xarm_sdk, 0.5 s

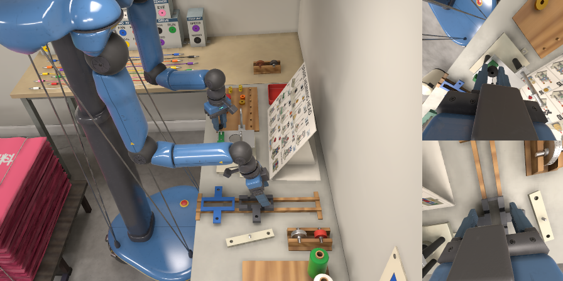R 492 -233 76, 34 0 -94, 0 -100 0, 74. L 327 52 148, 0 0 -100, 83 56 0, 23. Base. Camera 453 -1087 1175, -10 71 -69, 99 6 -9
right.set_servo_cartesian([491.7, -232.5, 75.8, 180.0, -19.8, 0.2])
right.set_gripper_position(668)
left.set_servo_cartesian([327.5, 52.5, 148.4, -180.0, -0.2, 123.7])
left.set_gripper_position(209)
base.move(0.0, 0.0, 0.0)

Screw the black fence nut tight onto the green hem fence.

right.set_servo_cartesian([491.9, -232.7, 75.6, 180.0, -19.8, 0.2])
left.set_servo_cartesian([331.4, 46.9, 140.0, -180.0, -0.2, 123.7])
left.set_gripper_position(107)
base.move(0.2, 0.0, 0.0)
